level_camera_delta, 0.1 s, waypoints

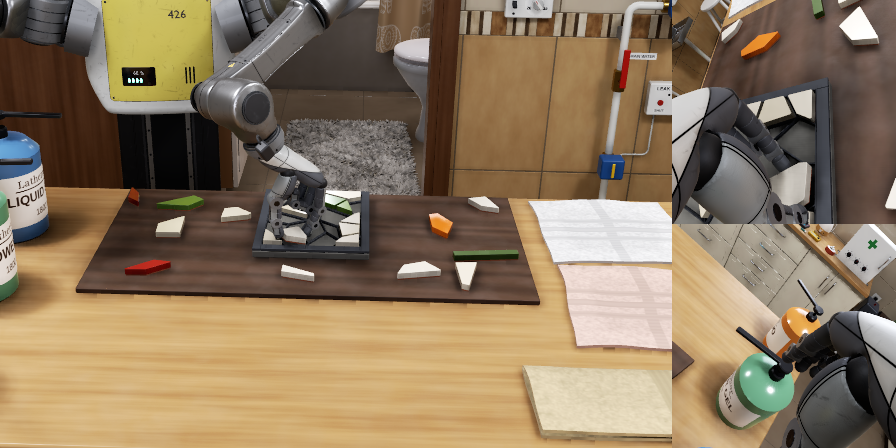R -525 412 1431, 0 100 0, 14 0 -99, 104, tips 9 -10 133, 25 112 135, 7 113 135, -11 113 131. L -57 685 1413, -12 99 -6, -88 -14 -46, 21, tips 14 -24 134, 16 -74 136, 7 -48 68, -11 -46 60. Base. Camera 733, 1 43 90, 100 -1 0

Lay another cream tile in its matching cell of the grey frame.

R500500500500500500500 L500496500500500500503t499503500i500497500m500500500r500500500 B499500500
